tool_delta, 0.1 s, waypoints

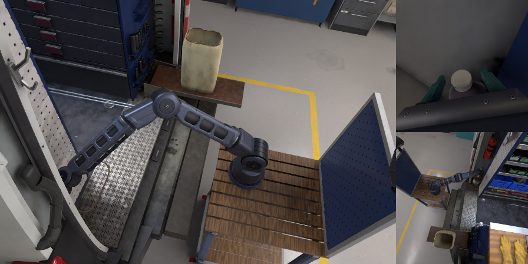R -541 1201 385, -43 47 -77, -87 0 49, 80. Camera 2241, 7 80 60, 100 -9 0

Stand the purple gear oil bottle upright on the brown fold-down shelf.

R500500505499499500500
